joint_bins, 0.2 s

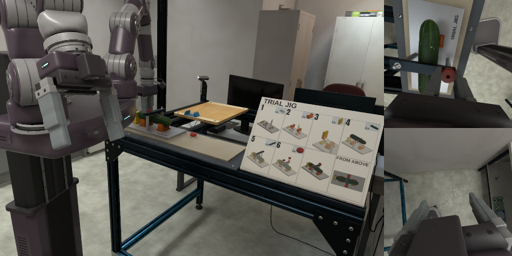R joints 34 -19 24 124 1 23 -23, 336 -375 326, 39 -26 -88, -24 -95 17, 94. L joints 97 24 20 117 0 19 64, 20 506 127, 0 0 -100, -33 -94 0, 29. Torso joints 922. Base. Camera 593 -724 477, -26 92 -31, 96 28 4

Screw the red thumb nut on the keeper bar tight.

128 128 128 128 128 128 128 255 128 126 130 129 128 125 44 53 128 128 128 128
